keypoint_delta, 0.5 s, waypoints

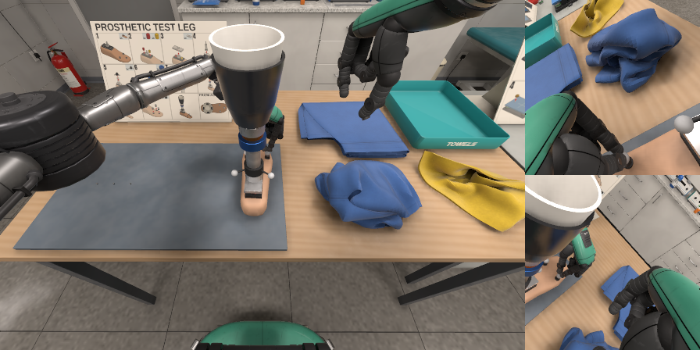R 130 161 270, 0 100 -1, -26 1 97, 24, tips 15 20 124, 15 74 125, 6 44 74, -10 40 66, -22 39 59. L 14 386 415, 1 98 -22, -100 1 2, 0, tips 15 -40 125, 16 -52 126, 6 -44 74, -10 -41 66, -21 -39 60. Base. Head 0 42. Camera 1266, 0 77 63, 100 0 0

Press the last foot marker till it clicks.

R501500500500499496497499505t500500500i499500501m500500499r500500499l501500499 L500514498500500500500500500t501492497i502511496m500500495r500500496l501500497 B500500500
